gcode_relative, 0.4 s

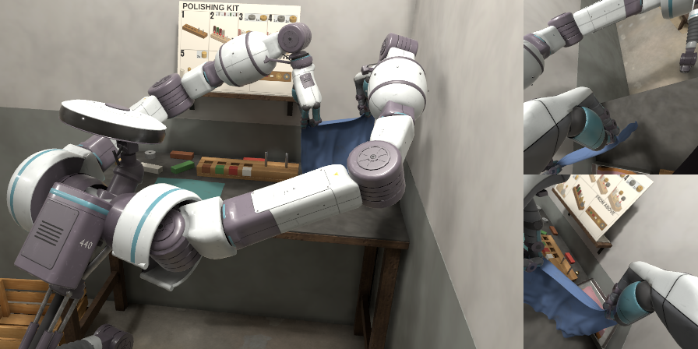R 856 -385 1117, 15 0 -99, 64 76 9, 0, tips 20 50 153, 30 61 154, 6 62 155. L 708 -254 1096, 43 12 -90, 54 76 36, 0, tips 19 -53 153, 33 -62 155, 6 -62 153. Base. Camera -586 -866 1582, 78 46 -43, 52 -85 3

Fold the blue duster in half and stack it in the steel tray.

T1 G91 G1 X19.4 Y-18.9 Z-7.5 A-0.1 B-3.7 C-6.9 S0.0
T2 G91 G1 X36.2 Y-2.1 Z-7.4 A4.8 B-7.0 C-5.0 S0.0
